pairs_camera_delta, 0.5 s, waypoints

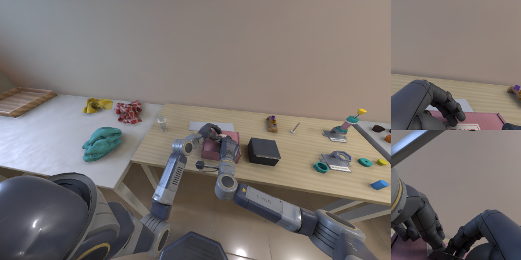R 130 65 632, 2 -6 100, 34 -94 -7, 0, tips 14 42 123, 23 51 125, 6 55 124, -10 43 56, -22 42 51. L 124 26 676, 80 29 52, 0 87 -50, 12, tips 17 -35 124, 23 -61 125, 7 -62 125, -10 -40 66, -21 -39 60. Base. Camera 579, 0 -71 -70

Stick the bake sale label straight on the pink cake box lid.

R: position x=+1 y=-2 z=-3 grip=+5 thumb thumb_x=+0 thumb_y=-5 thumb_z=+0 index index_x=+0 index_y=+5 index_z=+0 middle middle_x=+0 middle_y=+5 middle_z=+0 ring ring_x=+0 ring_y=+0 ring_z=+0 little little_x=+0 little_y=+0 little_z=+0 | L: position x=+0 y=+9 z=+9 rotation rx=-0.9 ry=-0.6 rz=+0.7 grip=+6 thumb thumb_x=-7 thumb_y=+7 thumb_z=+1 index index_x=+0 index_y=+0 index_z=+0 middle middle_x=-2 middle_y=+2 middle_z=+0 ring ring_x=+0 ring_y=+0 ring_z=+0 little little_x=+0 little_y=+0 little_z=+0 | base forward=+0 left=+0 turn_left=+0.0
